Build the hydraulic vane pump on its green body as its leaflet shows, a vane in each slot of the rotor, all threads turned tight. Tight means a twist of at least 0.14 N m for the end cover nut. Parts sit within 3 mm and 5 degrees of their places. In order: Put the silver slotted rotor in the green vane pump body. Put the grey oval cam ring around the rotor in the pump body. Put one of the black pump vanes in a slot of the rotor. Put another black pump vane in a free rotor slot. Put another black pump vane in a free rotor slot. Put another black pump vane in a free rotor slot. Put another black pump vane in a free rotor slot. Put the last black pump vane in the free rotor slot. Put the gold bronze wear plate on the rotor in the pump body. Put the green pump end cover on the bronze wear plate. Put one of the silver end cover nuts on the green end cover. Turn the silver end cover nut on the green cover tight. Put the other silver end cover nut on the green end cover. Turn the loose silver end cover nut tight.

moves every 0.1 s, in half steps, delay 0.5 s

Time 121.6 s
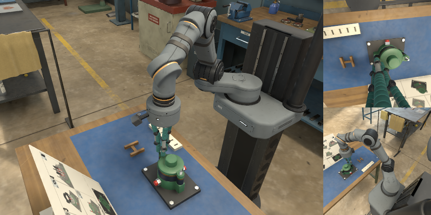C536 R503654400500600501591500458011e530562449

hold
hold
R500500500500498500500
R500500500500464500500
R500500500500422500500
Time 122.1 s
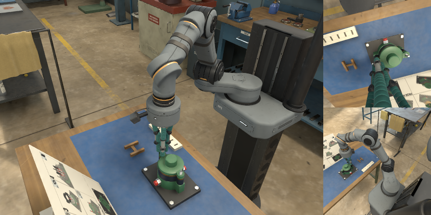C536 R503654400500600501589500455017e530562449

R500500500500398500500
R500500500500392500500
R500500500500390500500
R500500500500392500500
R500500500500392498500
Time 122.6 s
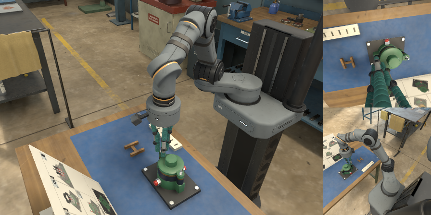C536 R503654400500600501598500482018e530562449

R500500500502392498500
R500500500500392500500e498506500
R500500500500392500500
R500500502500392500500
R500500500500392498500
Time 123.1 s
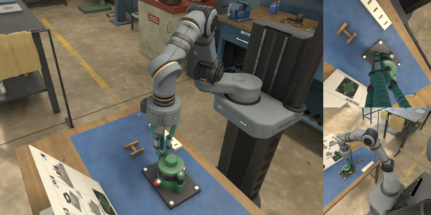C536 R503654400500600501568499573018e530562448

R500500498500392498500
R500500500500392498500
R500500500500392500500
R500500500500390500500
R500500500500390500500
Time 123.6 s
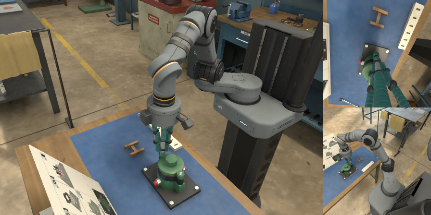C536 R503654401500600501474499597018e530562448

R500500500500392498500
R500500500500392498500
R500500500500392500500
R500500500500392500500
R500500500500392500500e498506500
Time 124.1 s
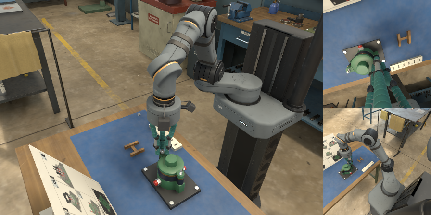C536 R503654400500600501404499529018e531562448

R500500500500392500500
R500500502500392500500
R500500500500392500500
R500500500500394500500
R500500500500428500500
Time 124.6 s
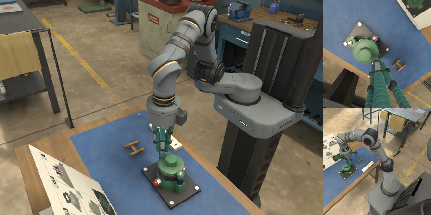C536 R503654400500600501424501435018e530562449

R500500500502470500500
hold
hold
R500500500500502500481
hold
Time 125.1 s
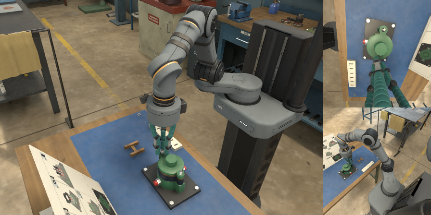C536 R503654401500600501504501400018e530562449

hold
hold
hold
hold
hold
